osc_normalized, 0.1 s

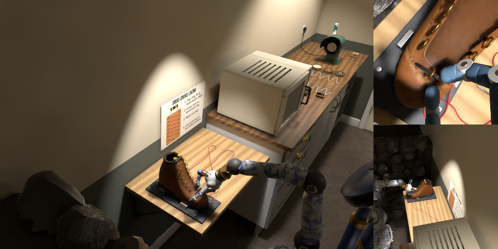R 589 42 905, 61 7 -79, 5 -100 -6, 69, tips 0 -96 138, 16 5 132, -15 4 132. Base. Camera 121 1125 2038, 38 -75 -54, -87 -48 5

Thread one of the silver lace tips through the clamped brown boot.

[-0.021, -0.010, 0.025, 0.012, 0.009, 0.000, -0.36, 0.000, 0.011, 0.007, 0.039, 0.027, 0.033, -0.035, 0.026, 0.033, 0.000, 0.000, 0.000]
